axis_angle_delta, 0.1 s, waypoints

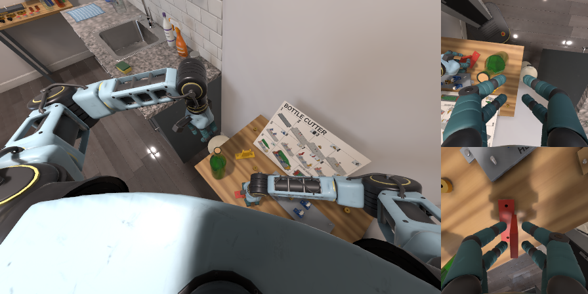R 250 -94 74, 0 0 -100, -93 -36 0, 22, tips 19 -20 132, 19 19 131, -19 20 131, -19 -20 131. L 377 138 354, 1 0 -100, 51 86 1, 26, tips 18 21 131, 19 -21 131, -19 -21 131, -19 20 131. Base. Camera 115 14 803, 44 10 -90, 22 -98 0

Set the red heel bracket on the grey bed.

right position: 0.0 0.0 0.1; rotation: -0.36 -0.09 -0.93 0.7; gripper: 1.4; thumb: 0.0 0.7 0.0; index: 0.0 -0.5 0.0; middle: 0.0 -0.6 0.0; ring: 0.0 0.5 0.0
left position: 0.0 0.0 0.0; rotation: -0.57 -0.80 0.20 0.5; thumb: 0.0 0.0 0.0; index: 0.0 0.0 0.0; middle: 0.0 -0.1 0.0; ring: 0.0 0.0 0.0
base: 0.0 0.0 0.0
